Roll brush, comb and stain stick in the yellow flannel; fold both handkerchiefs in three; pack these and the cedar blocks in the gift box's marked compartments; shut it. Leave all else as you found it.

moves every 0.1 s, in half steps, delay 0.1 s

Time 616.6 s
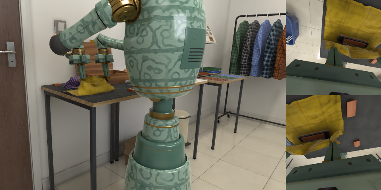C512 R443546596519597483567500575002e504499616 L414545564518597484567500575002e409498501

R476538522 L477538519
R482542516501500502500 L484542515
R489542509 L489542509e525526517
R496538505 L496538505
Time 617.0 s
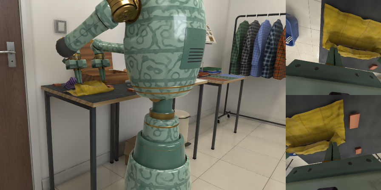C512 R438554602520596482567500575002e500499610 L409553569520596483567500575002e413502507

R501528502 L500528500
R501518497 L502520499
R501508497 L502510499500500500500
hold
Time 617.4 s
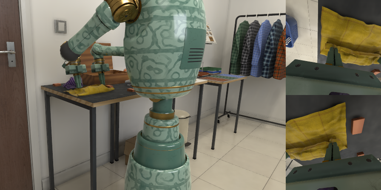C512 R438561602520596483566500575002e499500608 L408560569519597483567500575002e417505509

hold
hold
R500500500
R500502500 L502500499
R502506499 L502506499
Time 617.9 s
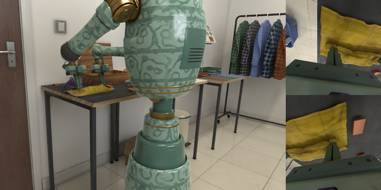C512 R438561602520596483567500575002e499501607 L408560569519597483567500575002e417506509

R503512498 L501512497
R503514501 L501514497
R502514499 L501514497
R503514498 L501514497
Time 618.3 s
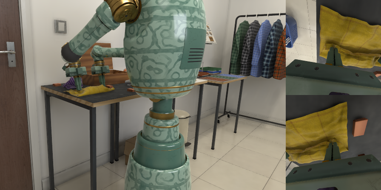C512 R438564602520596483566500575002e499501607 L408563569520597483567500574002e418507509

R504512500 L503512498
R503506501 L502506499
hold
R500500500
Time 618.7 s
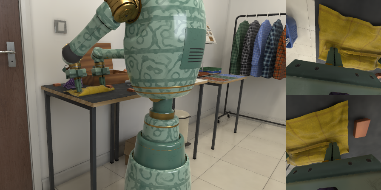C512 R438566602520596483566500575002e499502606 L408565569519597483567500575002e419508509

hold
R500498500500500500520 L502500499500500500520
hold
hold
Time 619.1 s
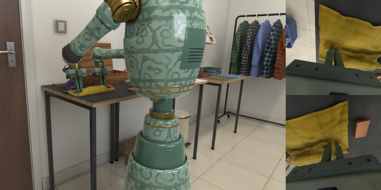C512 R438566602520596483566500575022e499502606 L409565569519597483567500575020e419508509

hold
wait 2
R496494505502500503504 L493492504502500503504
R490486511506500506500 L486484509506500506500
R486476518508500509500 L481474514508500509500
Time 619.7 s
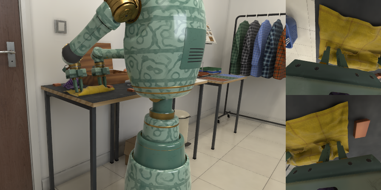C512 R438566602519597483566500575025e499502607 L408565569518597483567500575023e419507509

R483468522510500512500 L475468516511500514500
R480466524514500515500 L474466519514500515500
R478470526515500516500 L471470521515500516500
R475478528516500518500 L466480524516500518500
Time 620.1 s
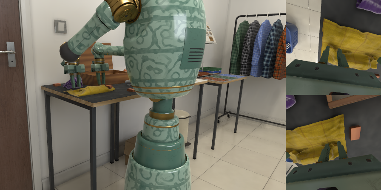C512 R434559607510599491567500575025e501501610 L403558572510599491567500574026e416506507

R473488531516500518500 L465490527517500520500
R473496529515500516500 L469496526516500518500
R475498525514500515500 L472498523514500515500
R481498519510500512500 L477498517511500510500
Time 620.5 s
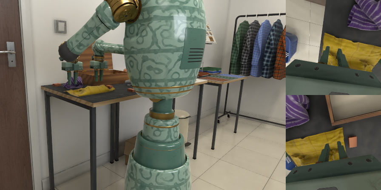C512 R428556614497600503566500575025e502500612 L395556578496600503567500575026e416506506

R488500515508500509500 L486498511507500507500
L493498507
R498500501 L498500501
hold
